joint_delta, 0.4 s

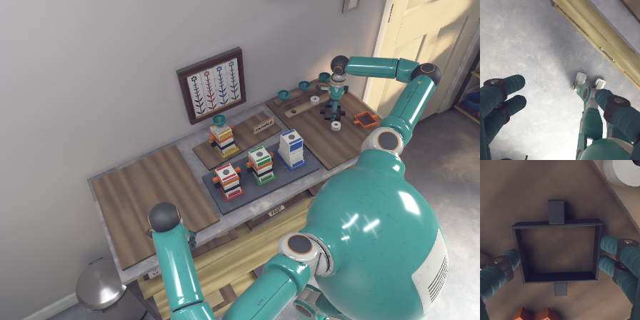R joints 133 119 -111 111 100 -83 77, 392 -492 31, 0 0 -100, 49 -87 0, 77, tips 0 -48 145, 12 45 147, -12 45 146. L joints 112 121 -60 120 -62 104 -42, 338 416 181, 0 0 -100, 28 -96 0, 70, tips 0 45 145, 12 -43 147, -12 -43 147. Torso joints 375. Base. Camera -110 589 1117, 46 -45 -77, -76 -64 -8

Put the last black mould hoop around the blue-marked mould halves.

R509500525505510469509485t500527497i500479498m500478498 L500500500500500500500501t500501500i500500500m500500500 B500500500
